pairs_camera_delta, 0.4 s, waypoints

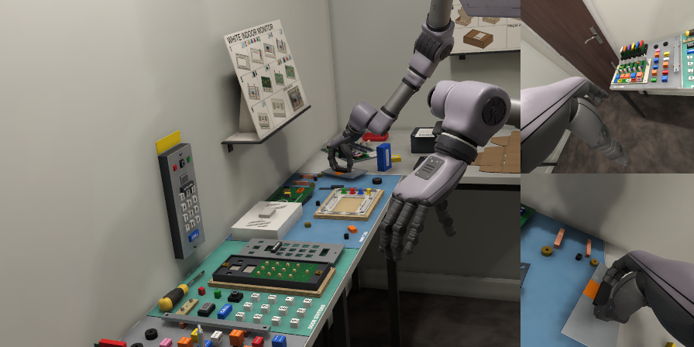R 286 -21 2189, 12 95 28, -66 -14 74, 45, tips 15 16 125, 23 76 125, 5 76 126, -11 40 66, -27 38 60. L 250 102 987, 11 95 30, 93 -21 31, 96, tips 15 12 123, 26 -105 124, 5 -106 125, -16 -106 122, -40 -102 103. Base. Camera 706, -11 -95 -30

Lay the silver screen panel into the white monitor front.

R: position x=+0 y=-4 z=-2 rotation rx=+0.0 ry=-0.2 rz=-0.1 grip=-18 thumb thumb_x=+2 thumb_y=+22 thumb_z=-4 index index_x=-1 index_y=-10 index_z=-2 middle middle_x=+0 middle_y=-10 middle_z=-3 ring ring_x=+0 ring_y=+0 ring_z=-5 little little_x=+0 little_y=+0 little_z=-3 | L: position x=+0 y=+0 z=+0 | base forward=+0 left=+0 turn_left=+0.0
